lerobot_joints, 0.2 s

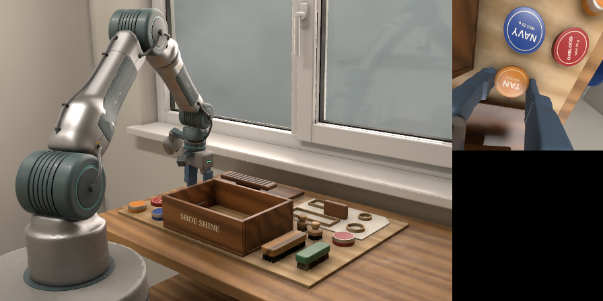R joints -22 45 91 9 42 15, 593 249 22, 0 11 -99, 0 99 11, 57. Torso joints 66. Base. Camera -485 -916 578, 70 67 -26, 68 -73 -2
{"j1.pos": -21.6, "j2.pos": 44.7, "j3.pos": 91.2, "j4.pos": 8.6, "j5.pos": 41.9, "j6.pos": 15.5, "grip.pos": 63, "t1.pos": 66.3, "forward.pos": 0.0, "left.pos": 0.0, "turn_left.pos": 0.0}

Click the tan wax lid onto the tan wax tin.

{"j1.pos": -21.6, "j2.pos": 43.8, "j3.pos": 91.3, "j4.pos": 8.5, "j5.pos": 42.7, "j6.pos": 15.7, "grip.pos": 52, "t1.pos": 66.3, "forward.pos": -0.1, "left.pos": 0.0, "turn_left.pos": 0.0}
